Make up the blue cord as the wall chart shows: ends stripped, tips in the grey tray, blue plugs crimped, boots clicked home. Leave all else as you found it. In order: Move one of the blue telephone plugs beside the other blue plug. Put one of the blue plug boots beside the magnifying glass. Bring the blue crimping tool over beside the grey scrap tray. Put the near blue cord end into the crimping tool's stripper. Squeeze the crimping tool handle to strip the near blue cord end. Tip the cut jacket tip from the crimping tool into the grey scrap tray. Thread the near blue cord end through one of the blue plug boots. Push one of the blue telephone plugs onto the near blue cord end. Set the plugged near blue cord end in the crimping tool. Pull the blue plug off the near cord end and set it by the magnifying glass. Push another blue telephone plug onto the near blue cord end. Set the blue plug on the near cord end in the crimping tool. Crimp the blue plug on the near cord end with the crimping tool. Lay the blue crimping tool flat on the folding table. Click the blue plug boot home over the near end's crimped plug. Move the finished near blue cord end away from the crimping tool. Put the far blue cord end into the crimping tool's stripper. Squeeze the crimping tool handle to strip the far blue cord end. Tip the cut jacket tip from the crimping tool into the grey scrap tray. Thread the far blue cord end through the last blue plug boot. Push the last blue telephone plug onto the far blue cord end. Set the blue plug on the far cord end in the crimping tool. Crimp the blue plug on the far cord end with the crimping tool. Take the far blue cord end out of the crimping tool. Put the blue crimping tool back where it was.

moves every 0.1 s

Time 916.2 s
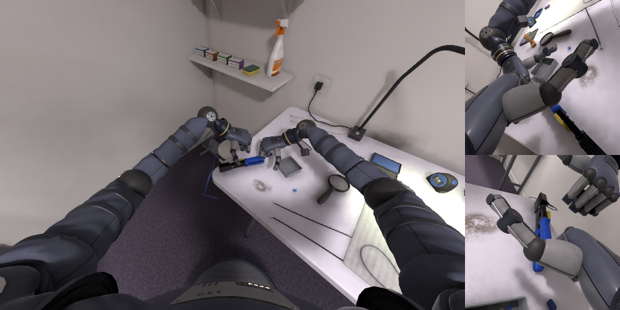C550 R535638366482598500402482502000t618539542i518541565m505540564r491540557l485532564e597590297 L511623362516599504402516507000t618461541i521455563m505460564r490463559l479462555e429597308 E502550

R500483499m500500501 L485491490512496501500
R500481500500501499500m500501501 L486490488512496501500t500501501
R500485500499507499500 L488490488512496502500
R500491500499513498500 L490491487512497502500
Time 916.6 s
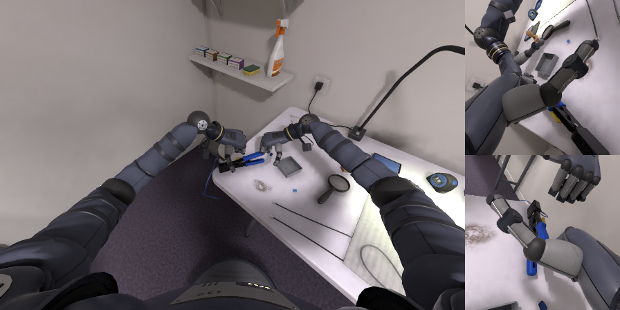C550 R536631366484599501402484509000t618539542i518541565m505541564r491540557l485532564e600587296 L505619357513596524401513504000t618461542i521455563m505460564r490463559l479462555e418599303 E502550

R500493499499516498500 L491492485512497502500
R499493499499516498500m500499499e514495492 L491492485512497502500t500500499
R499494500499516499500e512494494 L491492484512496502500
R498493500499516499500 L492493484512496501500t500499499
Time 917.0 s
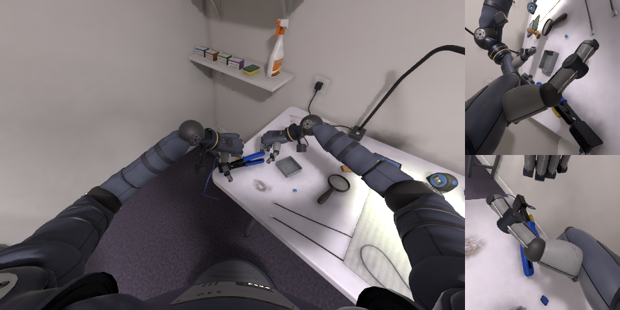C550 R536628366487599503407487533000t618539542i518541565m505540564r491540557l485532564e606585293 L501615351509590542400509500000t618461542i521455563m505460564r490463559l479462555e410601298 E502550

R498493499498516498500 L493493483512497502500
R498493500498516498500 L494494482512497502500t500500501
R498494500499516498500 L494494482513496502500
R498494499499516498500 L495495482513496502500
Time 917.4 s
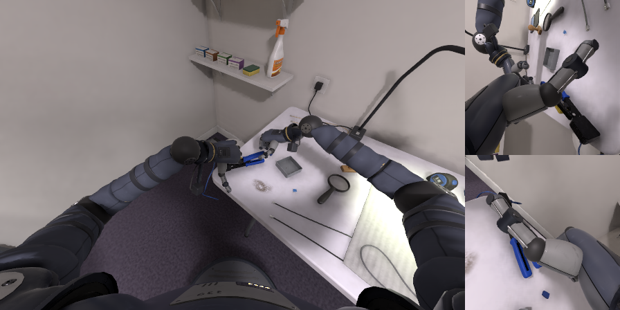C550 R535625366491600503417490555000t618539542i518541565m505540564r491540557l485532564e609583291 L498612344504581559400507497000t618461542i521455563m505460564r490463559l479462555e405603292 E502550

R497494499499516498500 L496496481512496502500
R496495499498516498500 L496497481512497502500
R496495499498517498500 L496498481512497502500t500500499
R495495499499516498500 L496499481512496502500
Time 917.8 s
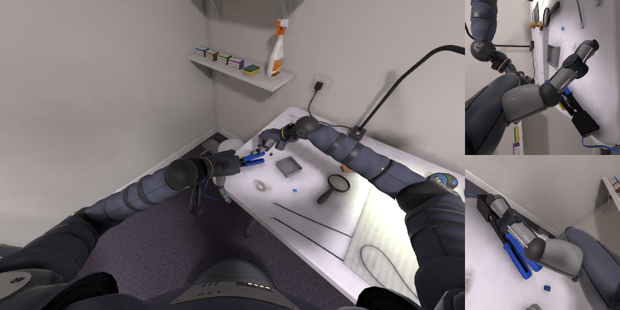C550 R533623366494600503433494574000t618539542i518541565m505540564r491540557l485532564e610582291 L496610336498569572400505493000t618461542i521455563m505460564r490463559l479462555e403607285 E502550

R494495499499516498500 L497502480513496502500t500501500
R494495499498516498500 L498504481513496502500t500500501
R494496499498516498500 L499507482512496502500t500499500
R494497500499516498500l501502497 L500511484512496502500t500499500
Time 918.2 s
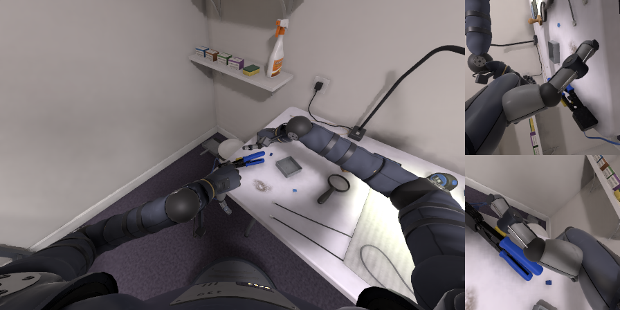C550 R531621365497600501453498588000t618539542i518541565m505540564r491540557l485532564e607583294 L495612329492554584401505488000t618461542i521455563m505460564r490463559l479462555e403614275 E502550

R494498500499516498500e490500509 L500516489513496502500
R494498499499516498500 L500517493512497501500
R496499499499510499500 L500511496507498501500
hold
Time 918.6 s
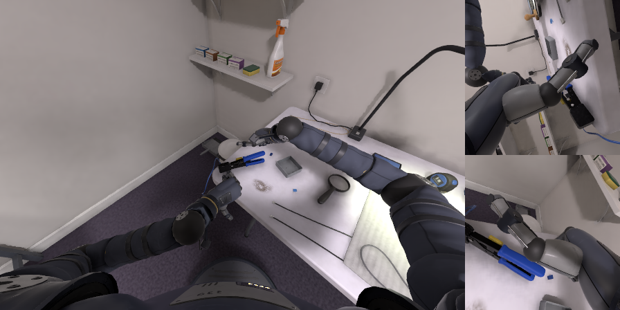C550 R529620365499600500470500595000t618539542i518541565m505540564r491540557l485533563e604583297 L495616326488542590401505484000t618461542i521455563m505460564r490463559l479462555e403619264 E502550

R500500500 L500501500501500500500
R500500500
L500500500
hold
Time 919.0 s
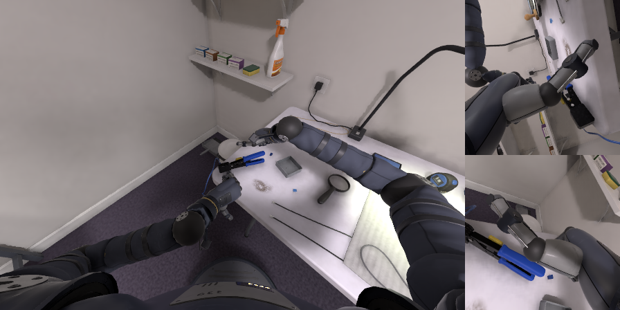C550 R529620365499600500469500595000t618539542i518541565m505540564r491540557l485533563e603583297 L495617326488542590401505484000t618461542i521455563m505460564r490463559l479462555e403619264 E502550

hold
hold
L500499499
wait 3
Rt500498503i500498504l500501498
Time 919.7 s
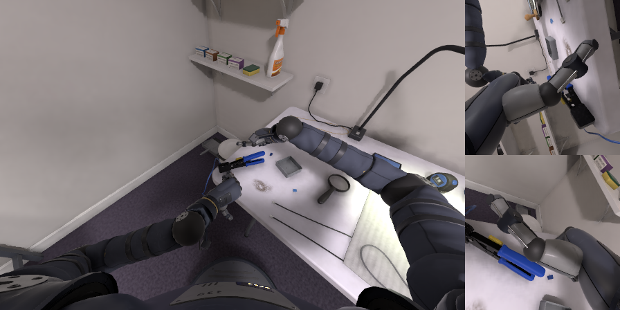C550 R529620365499600500469500595000t618539542i518541565m505540564r491540557l485533563e603583297 L495616326488542590401505484000t618461542i521455563m505460564r490463559l479462555e403619264 E502550

Rt495483525i501495525m500500502r500497502
Rt477467552i503514552m501501504r500498503l499501498
Rt449460564i501552554m501502507r500498504l498503497
Rt419468552i497566529m501501506r499500505l496505497
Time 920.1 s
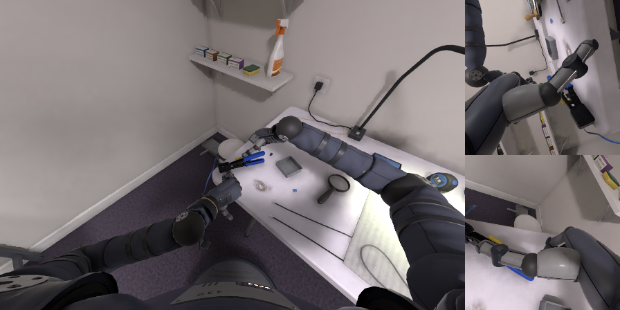C550 R529620365499600500469500595028t595505595i521557620m506541568r491540559l483533562e603583297 L495616326488542590401505484000t618461542i521455563m505460564r490463559l479462555e403619264 E502550

Rt421483528m500503506l496504497
Ri496521496
Rt479499501r500500502l500501500
Rr500500502l500501500
